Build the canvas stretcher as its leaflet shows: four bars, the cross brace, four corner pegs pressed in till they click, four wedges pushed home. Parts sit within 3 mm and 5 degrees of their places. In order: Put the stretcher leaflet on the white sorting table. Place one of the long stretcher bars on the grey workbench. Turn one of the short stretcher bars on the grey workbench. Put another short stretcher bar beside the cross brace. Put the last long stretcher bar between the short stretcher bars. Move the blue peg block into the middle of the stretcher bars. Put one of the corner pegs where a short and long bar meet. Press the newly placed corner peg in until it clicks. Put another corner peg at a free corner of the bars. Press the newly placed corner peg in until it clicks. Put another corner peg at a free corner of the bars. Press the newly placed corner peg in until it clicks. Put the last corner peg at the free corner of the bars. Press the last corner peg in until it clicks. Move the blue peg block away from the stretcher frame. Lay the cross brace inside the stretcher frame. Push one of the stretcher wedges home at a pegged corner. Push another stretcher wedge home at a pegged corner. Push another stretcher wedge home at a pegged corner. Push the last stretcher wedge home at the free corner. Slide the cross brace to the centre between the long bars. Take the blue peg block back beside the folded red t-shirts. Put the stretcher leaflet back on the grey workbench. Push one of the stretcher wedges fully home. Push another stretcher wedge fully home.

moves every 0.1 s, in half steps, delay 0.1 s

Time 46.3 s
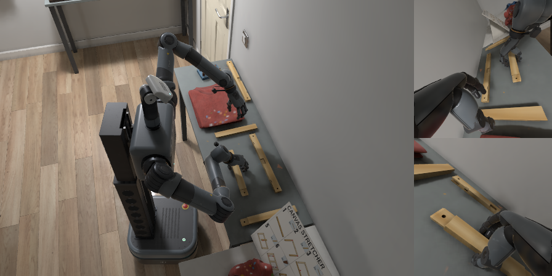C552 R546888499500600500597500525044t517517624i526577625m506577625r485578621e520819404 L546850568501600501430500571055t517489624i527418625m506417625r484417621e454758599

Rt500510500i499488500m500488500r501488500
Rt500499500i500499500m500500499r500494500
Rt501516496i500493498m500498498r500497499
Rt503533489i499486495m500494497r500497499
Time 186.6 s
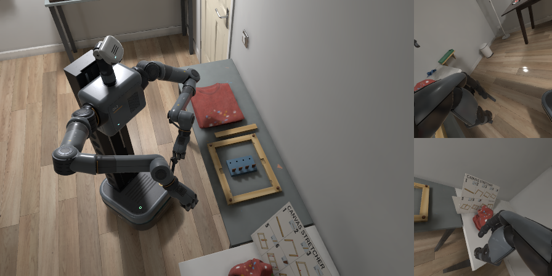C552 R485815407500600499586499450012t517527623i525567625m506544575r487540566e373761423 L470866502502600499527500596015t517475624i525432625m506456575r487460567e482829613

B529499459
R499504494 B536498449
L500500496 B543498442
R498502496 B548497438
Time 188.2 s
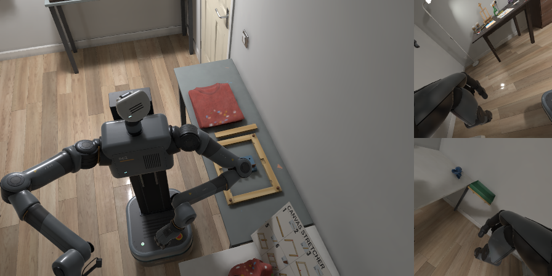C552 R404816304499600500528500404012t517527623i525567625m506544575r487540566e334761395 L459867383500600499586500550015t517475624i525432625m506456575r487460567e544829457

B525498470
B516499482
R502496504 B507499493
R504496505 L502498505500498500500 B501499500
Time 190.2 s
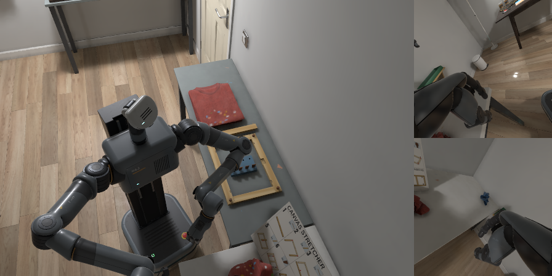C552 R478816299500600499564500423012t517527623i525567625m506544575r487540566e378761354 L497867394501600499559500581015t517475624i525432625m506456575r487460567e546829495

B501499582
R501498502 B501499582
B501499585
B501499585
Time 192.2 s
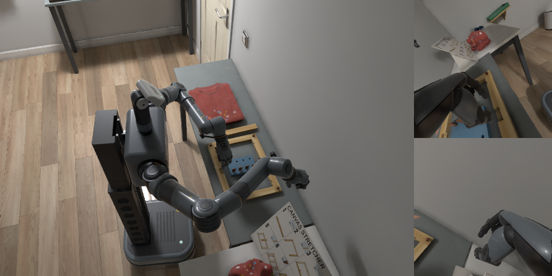C552 R601816434500600499598500519012t517527623i525567625m506544575r487540566e506761372 L526866495501600500456500590015t517475624i525432625m506456575r487460567e461829586

B501498517
R500500496 L501500497 B501498511
hold
hold
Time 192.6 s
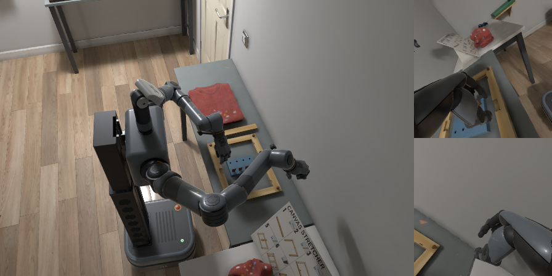C552 R602816443500600499597500525012t517527623i525567625m506544575r487540566e511761376 L525866500501600500451500587015t517475624i525432625m506456575r487460567e454829587

hold
B500500500
Lt500506501i501492500m500499504r500500501
Lt499525501i503473498m500492519r500499513
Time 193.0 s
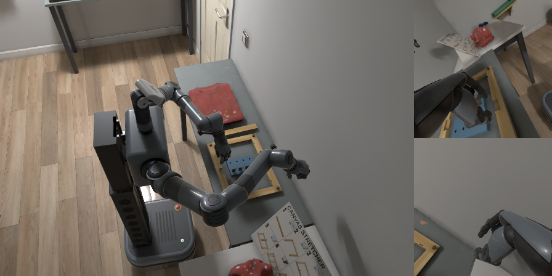C552 R603816443500600499597500525012t517527623i525567625m506544575r487540566e511761376 L525866500501600500451500587015t517475624i525432625m506456575r487460567e454829587

Lt499544494i505454490m500459538r499478539
Lt500550484i505452483m500427531r495435543
Lt501536483m500429511r493417521
Li502484490r495440499
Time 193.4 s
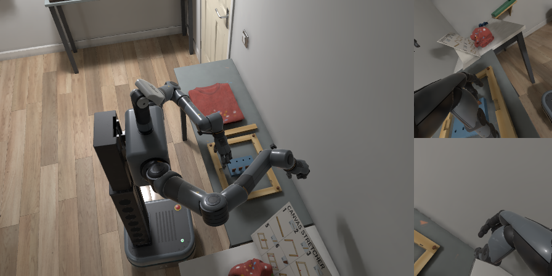C552 R603816443500600499597500525012t517527623i525567625m506544575r487540566e511761376 L525866500501600500451500587096t516518620i530387617m506417615r486436608e454829587

Lt501507494i501494495m500480492
Lt500503497r499488494
Li500499499
L507502501500502500500t500496502i499504504m500504504r500502503
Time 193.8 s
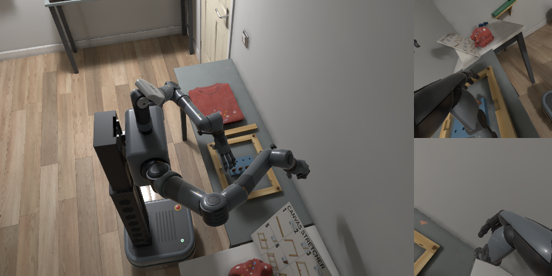C552 R603816443500600499597500525012t517527623i525567625m506544575r487540566e511761376 L525866500501600500451500587096t517536607i532371607m506370608r480374607e454829587

L526504504500506500500t500493507i499510509m500511509r501511509
L548508504500512500500t500488509i499512509m500512509r501513510
L570512508500516500500t500489507i500505503m500503502r501505504
L583514508500518500500t499488506i500505502m500502500r500503502
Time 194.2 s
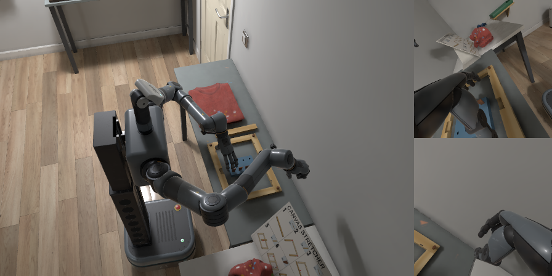C552 R602816443501600499597500525012t517527623i525567625m506544575r487540566e511761376 L531867501501600500455500590096t517529613i531379614m506379615r481380613e459829586

L587514508502520499500t500501500i500502502m500503503r500502501
L581516509501520497500t500503499m500503503
L562526507499514498500t500503498i500502502m500503503
L539536504500508500500t500498500
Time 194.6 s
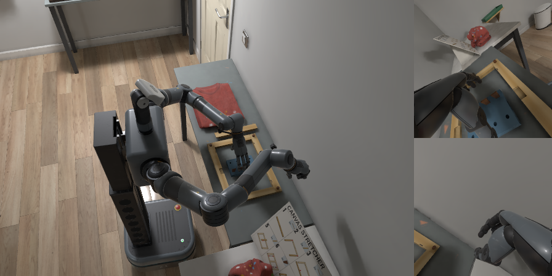C552 R603816443501600499597500525012t517527623i525567625m506544575r487540566e511761376 L549871503501600501469500595096t517524617i530383617m506382618r481384615e473827580

L517536503t500490504i500507503m500505501
L505528502t500500499i500500501m500501501
L498518501t500501499i500499500
Lm500498500
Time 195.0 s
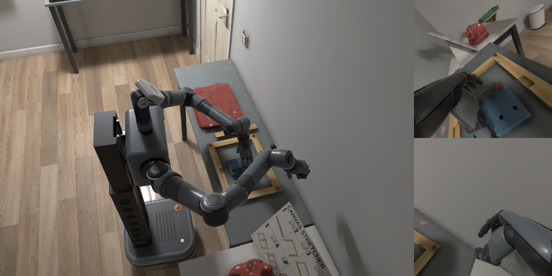C552 R603816443500600499597500525012t517527623i525567625m506544575r487540566e511761376 L555878504501600501473500596096t517519618i530387619m506386619r481384616e476829576

hold
hold
L500500500
L500500500500502500500
hold
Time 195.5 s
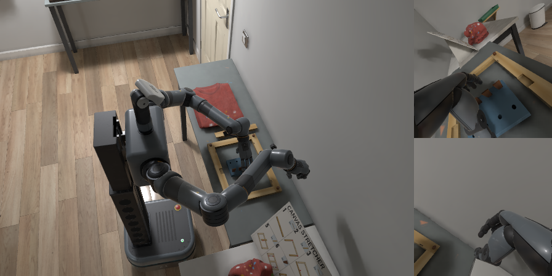C552 R603816443500600499597500525012t517527623i525567625m506544575r487540566e511761376 L554879504501600501473500596096t517521617i530385619m506384620r481384616e476830576

hold
L499512498
L499526498499500498500
L499530498
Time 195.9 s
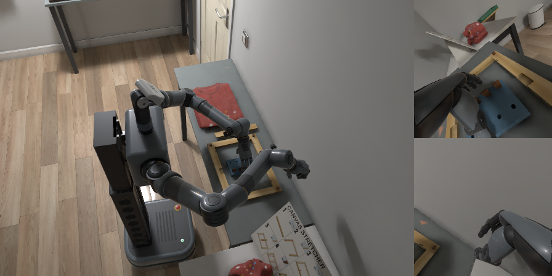C552 R603816443500600499597500525012t517527623i525567625m506544575r487540566e511761376 L554881503501600501474500596096t517521617i530385619m506384620r481384616e476830576

L500526500
L500522500
L500518500
L498512501
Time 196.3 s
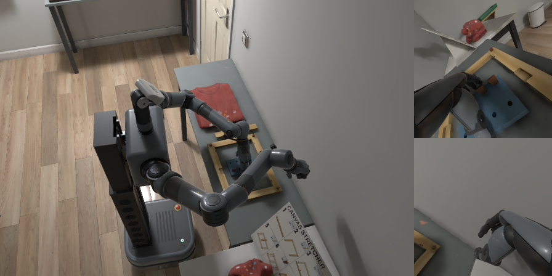C552 R603816443500600499597500525012t517527623i525567625m506544575r487540566e511761376 L554887503502600500474500596096t517521617i530385619m506384620r481384616e475832574

hold
hold
hold
Lt500495504i499506504m500506504r501505503
Lt500490506i499512506m500512505r501511505
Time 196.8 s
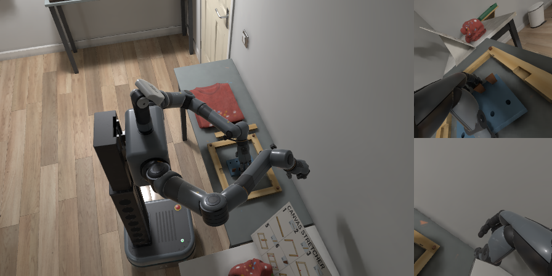C552 R603816443500600499597500525012t517527623i525567625m506544575r487540566e511761376 L554888503502600501474500596096t517521617i530385619m506384620r481384616e475832574

Lt500487505i498515505m500513504r501512505
Lt500486504i499513503m500512502r501510503
Lt500501500i500497499m500506501r501507501
Li500501500m500501500r501506500
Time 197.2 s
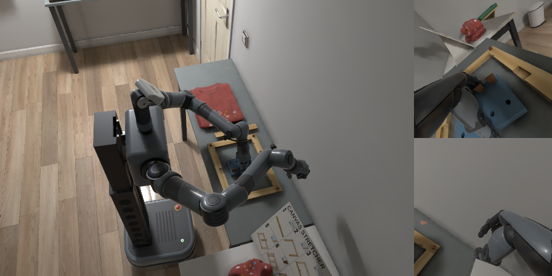C552 R603816443500600499597500525012t517527623i525567625m506544575r487540566e511761376 L554888503502600501474500596096t517512622i529398624m506398625r482398621e475832574

Lt500485503i499513503m500504500r500501500
L500500500t501465505i498524504m500509501r500503501
Lt502452503i498527503m500512501r500505501
Li498527502
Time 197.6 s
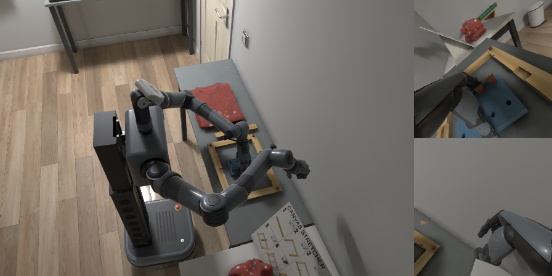C552 R603816443501600499597500525012t517527623i525567625m506544575r487540566e511761376 L554887503502600501474500596096t516513622i529399625m506399625r483399621e475832574

Lt502451502i498530500m500516499
Lr500506501
Li498530501m500515500
hold
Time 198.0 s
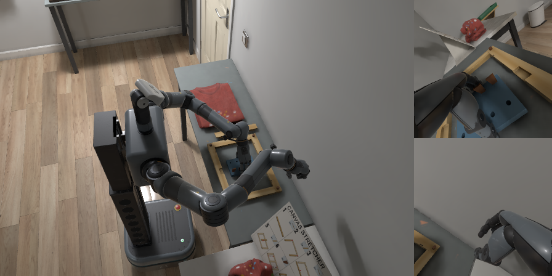C552 R603816443500600499597500525012t517527623i525567625m506544575r487540566e511761376 L554887503502600501473500596096t516512622i528400624m506400624r483399621e475832574

hold
L500474500
L502448499
L500428491
L498424477
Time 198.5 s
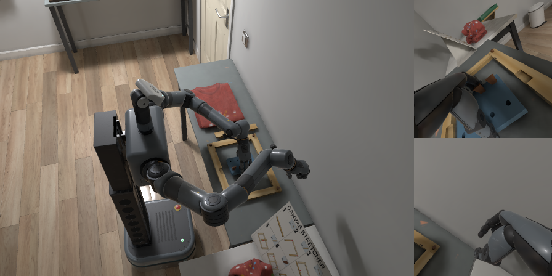C552 R603816444500600499597500525012t517527623i525567625m506544575r487540566e511761376 L554882503502600501474500596096t515512622i528400624m506400625r483399621e475831575

L498446444t504451502i498529501r500506501
L498476413
L499494397
L498498395
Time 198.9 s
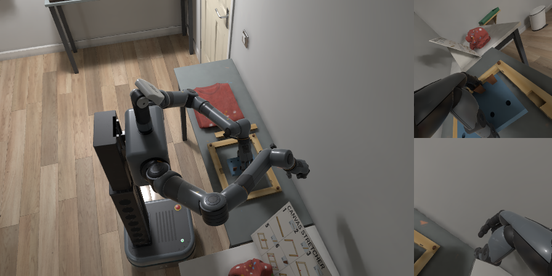C552 R603816444501600499597500525012t517527623i525567625m506544575r487540566e511761376 L554871491502600500474500596096t516512622i528400624m506400625r483399621e481829571

L497498396
L497496396
L497496396
L497498396499498498500t505451502i498529501r500506501
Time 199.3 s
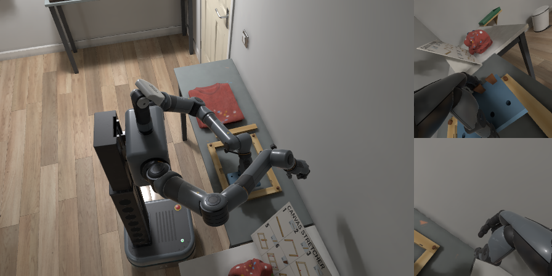C552 R603816443500600499597500525012t517527623i525567625m506544575r487540566e511761376 L554871468501600501474500596096t516512622i528400624m506400625r483399621e490831558

L497498396
L498498395
L498498395
L496500401
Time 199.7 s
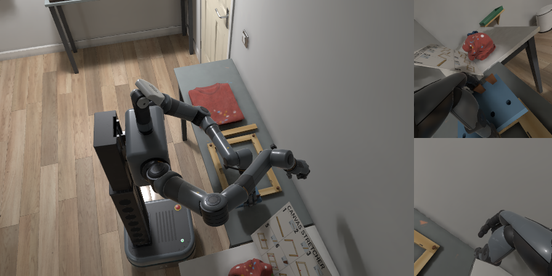C552 R603816443500600499597500525012t517527623i525567625m506544575r487540566e511761376 L553871445502600501473500596096t517512622i528400624m506400625r483400621e497831540

L497518422
L498536452
L500544480i498529501r499505501
L500540496
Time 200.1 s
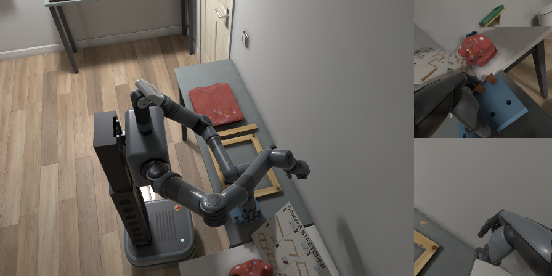C552 R603816443500600499597500525012t517527623i525567625m506544575r487540566e511761376 L553875427502600501473500596096t517512622i528400624m506400625r483400621e499830526

L501524502
L499510503
L498502501
hold
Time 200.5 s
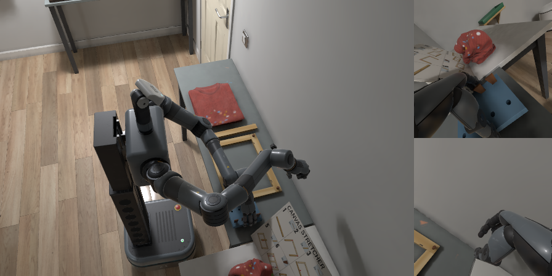C552 R603816443500600499597500525012t517527623i525567625m506544575r487540566e511761376 L553882427502600500473500596096t517512622i528400624m506400625r483400621e497832524

hold
Lt503451502i498529501r499505501
Li498529501r499505501
Li498529501r499505501
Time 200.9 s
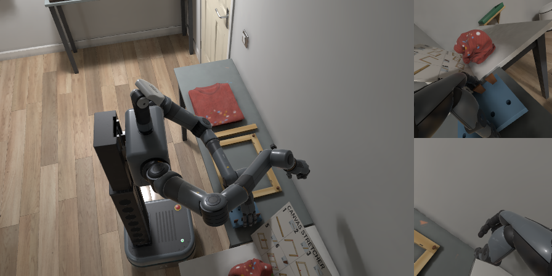C552 R603816443500600499597500525012t517527623i525567625m506544575r487540566e511761376 L553882427502600500473500596096t517512622i528400624m506400625r483400621e497832524

L500500500i498529501r499505501
L499506498499500498500i498529501r499505501
L497514497i498529501r499505501
L497518499499500498500i498529501r499504501
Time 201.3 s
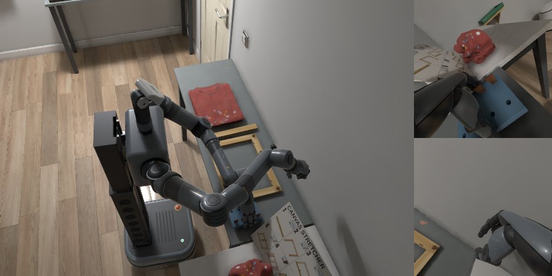C552 R603816443500600499597500525012t517527623i525567625m506544575r487540566e511761376 L553882427503600500473501596096t517512622i528400624m506400625r483400621e497832524

L500516500i498529501r499504501
L500514500i498529501r499504501
L500512500i498529501r499504500
L498508501t502452502i498529501r499504500
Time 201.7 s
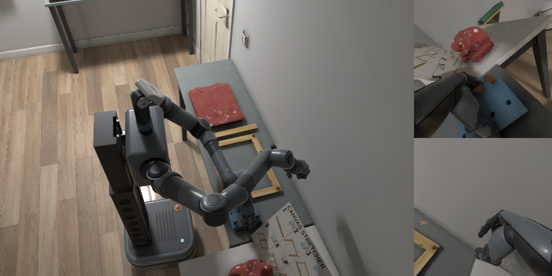C552 R603816443500600499597500525012t517527623i525567625m506544575r487540566e511761376 L553886427503600500473501596096t517512622i528400624m506400625r483399622e496834524

Li498529501r499504501
Li498529501r499505501
Li498529501r499505501
L500500500t503464504i499521502m500511500r499504501
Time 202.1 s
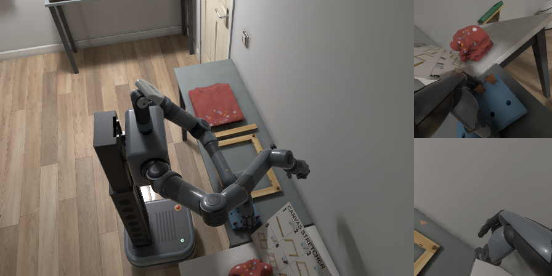C552 R603816443500600499597500525012t517527623i525567625m506544575r487540566e511761376 L553887427503600500473501596096t516512622i528400624m506400625r483399621e496834523

Lt501488503i500507501m500504500r500501500
Lt500501500i500499500m500499500r500499500
Lt500501499i500499500m500499500r500499500
Lt500501499i500499500m500498500r500498500
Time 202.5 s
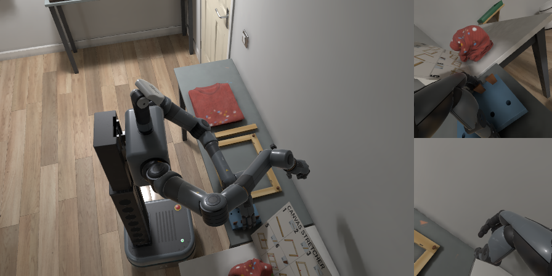C552 R603816443500600499597500525012t517527623i525567625m506544575r487540566e511761376 L553888426503600500473501596096t516514621i529399624m506399624r483398621e496834523

Lt500502499i500499500m500498500r500497500
Lt500504497i501495499m500493499r499493499
Lt500509495i501489496m500491497r499492497
Lt501504497i501492497m500493498
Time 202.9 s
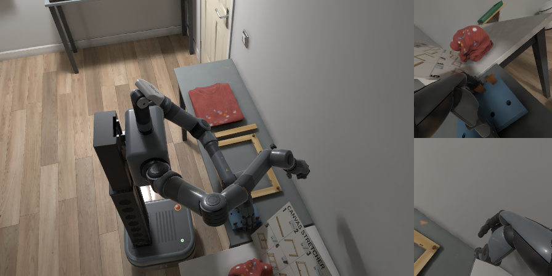C552 R603816443500600499597500525012t517527623i525567625m506544575r487540566e511761376 L553887427503600500473501596096t516518619i529395623m506395624r482394621e496834523

Lt501499501i500497499
Lt501496503
Lt500496501i500501500
hold
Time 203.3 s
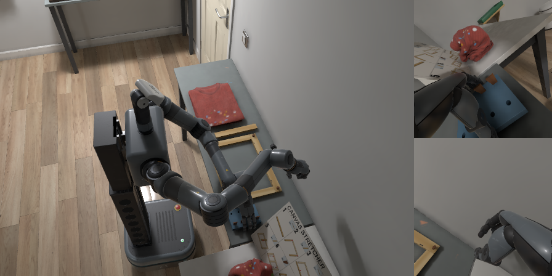C552 R603816443500600499597500525012t517527623i525567625m506544575r487540566e511761376 L553887427503600500473501596096t517520619i530388621m506388622r482388618e496834523

L500498500
L500484500
L500466500
L500450500
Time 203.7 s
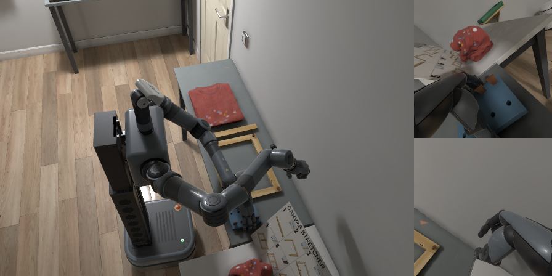C552 R603816443500600499597500525012t517527623i525567625m506544575r487540566e511761376 L553886426503600500473501596096t517517619i530389620m506388622r482388618e496834524

L500442500
L498450501
L500464500
L500480500
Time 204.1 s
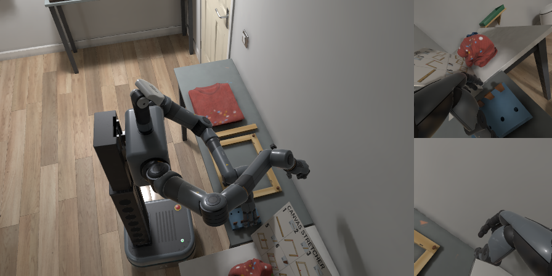C552 R603816443500600499597500525012t517527623i525567625m506544575r487540566e511761376 L553875426503600500473501596096t517517619i530389620m506388622r482388618e498831525

hold
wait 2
Lt500500501i500501501
Lt500499502i500502502m500501501
Lt500496502i500504502m500503501r500502501
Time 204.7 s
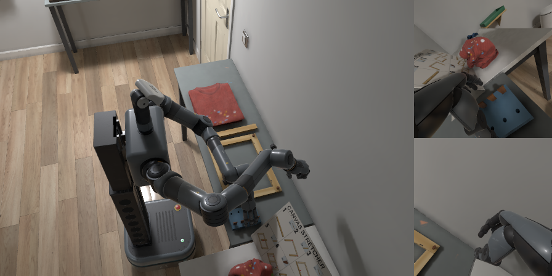C552 R603816443500600499597500525012t517527623i525567625m506544575r487540566e511761376 L553873426503600500473501596096t517518619i530389621m506388622r482388618e499830526

Lt500495502i499505502m500504502r500504502
Lm500504501r500504502
Lm500502501r500503502
hold
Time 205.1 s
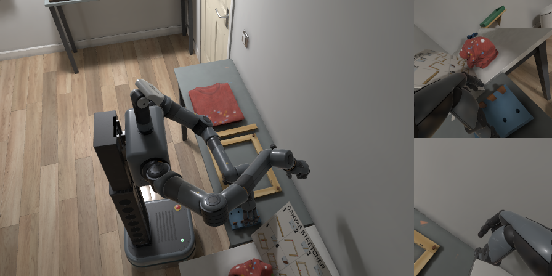C552 R603816443500600499597500525012t517527623i525567625m506544575r487540566e511761376 L553873426503600500473501596096t517514621i529394623m506392624r482392620e499830526

hold
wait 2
L500494524t500491502i499506502m500503500r500502500e503498525
L500490553t500485502i499513502m500508500r501508500e499500551
L497494580t500483501i499515501m500513500r501511500
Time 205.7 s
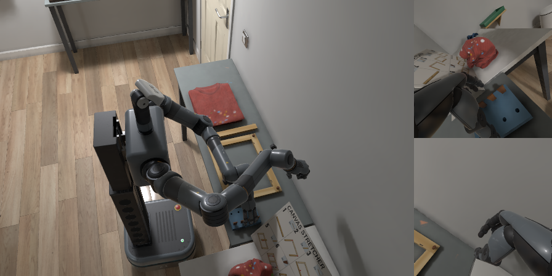C552 R603816443500600499597500525012t517527623i525567625m506544575r487540566e511761376 L553872428504600500473501596096t517511622i529395624m506393624r482394621e499830528

L497498600t500488500i499511500m500513500r501511500
L498500606t500489500i499510499m500512500r501511500
L497500609i499511500m500512500r501511500
L497500609501500502500t500492500i499511500m500512500r501511500
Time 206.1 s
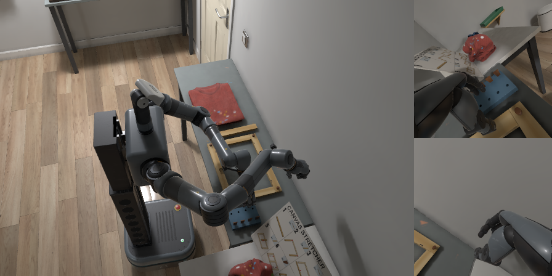C552 R603816444500600499597500525012t517527623i525567625m506544575r487540566e511761376 L552871449504600499473502596065t517492624i527413625m506409624r483408621e495832545

L499500608i500505500m500510500r501511500
L499500608i500503500m500505500r500505500
L497500609t500497500m500503500r500504500
L497500609502498504500t500493499i500506499
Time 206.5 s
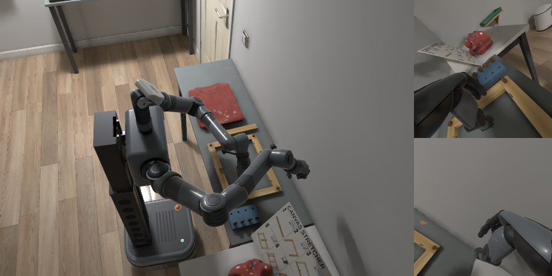C552 R603816443500600499597500525012t517527623i525567625m506544575r487540566e511761376 L552871473504600499473502596046t517485624i526422625m506422624r485421621e486832563

L498500606t500499500i500501500
L501500607i500499500
L499500608
L498500606
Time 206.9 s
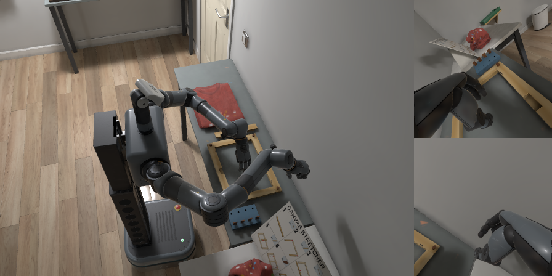C552 R603816443500600499597500525012t517527623i525567625m506544575r487540566e511761376 L551871497503600500472501596041t517482623i526425625m506423624r485423621e476828576

L499500608
L500500610
L498502606
L498500606501498502500
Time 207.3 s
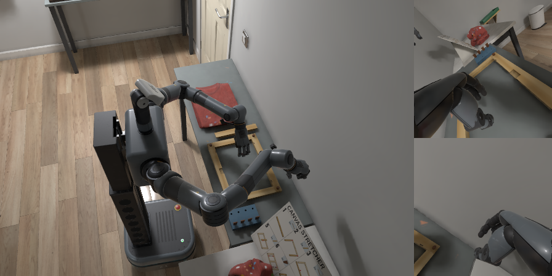C552 R603816443500600499597500525012t517527623i525567625m506544575r487540566e511761376 L551871521503600500472501596043t517483624i526424625m506423624r485423621e467823586

L498500606
L498500606
L500502606
L501510598
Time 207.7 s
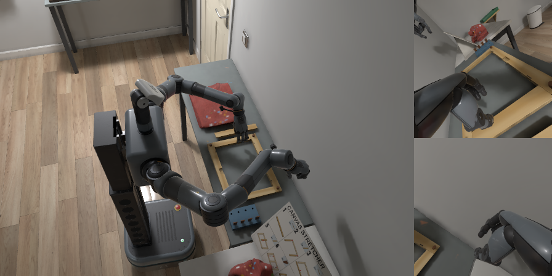C552 R603816443500600499597500525012t517527623i525567625m506544575r487540566e511761376 L550871545502600500471501596043t517483624i526424625m506423624r485423621e460819591

L499518584
L500528548e499496503
L500538515
L501526502
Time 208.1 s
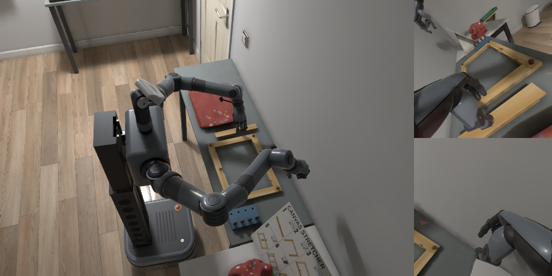C552 R603816444500600499597500525012t517527623i525567625m506544575r487540566e511761376 L550875562502600500471501596043t517483624i526424625m506423624r485423621e458817592

L499510498
L500502500
hold
hold
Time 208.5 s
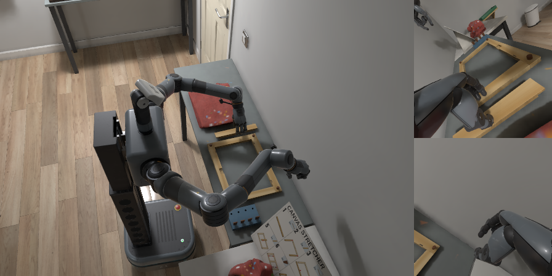C552 R603816443500600499597500525012t517527623i525567625m506544575r487540566e511761376 L550879562502600500471500596043t517483624i526424625m506423624r485423621e458819592

hold
L496512511501498502500
L493524519
L495528513
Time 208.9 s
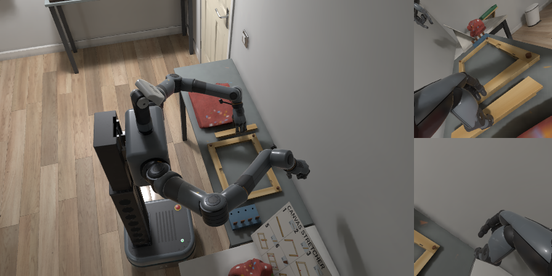C552 R603816443500600499597500525012t517527623i525567625m506544575r487540566e511761376 L550880564501600501470499595043t517483624i526424625m506423624r485423621e458819592

L497526508
L499524503
L499522498
L499514498
